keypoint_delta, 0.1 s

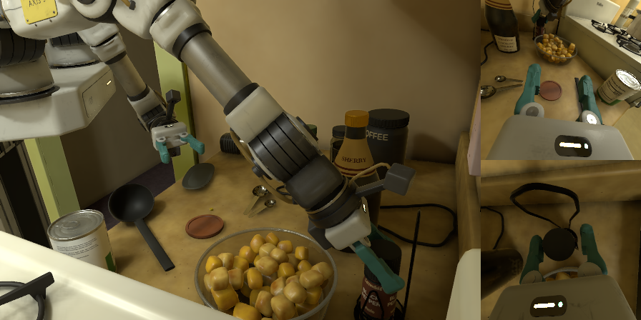R 160 306 361, 62 77 -15, -24 0 -97, 57. L -135 266 675, 47 14 -87, -88 0 -47, 59. Camera 407, -3 40 92, 100 7 0

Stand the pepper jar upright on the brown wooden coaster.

R500503500501500499501500499 L500500500
